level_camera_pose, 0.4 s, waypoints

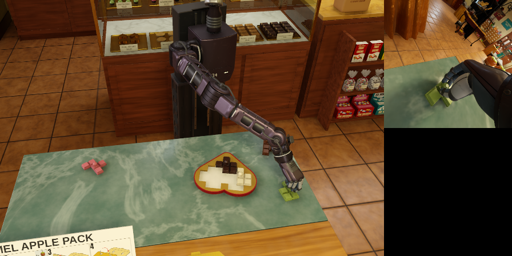R 363 981 847, 0 100 0, 61 0 -79, 10, tips 13 26 104, 20 49 105, 5 50 105, -8 34 53, -18 33 48. Camera 1007, 0 64 77, 100 0 0
R591745462500600500561500421010t500500500i500500500m500500500r500500500l500500500

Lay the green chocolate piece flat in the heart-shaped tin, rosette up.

R590741462500600500561500421000t501510497i499494499m500494498r500500497l500501498
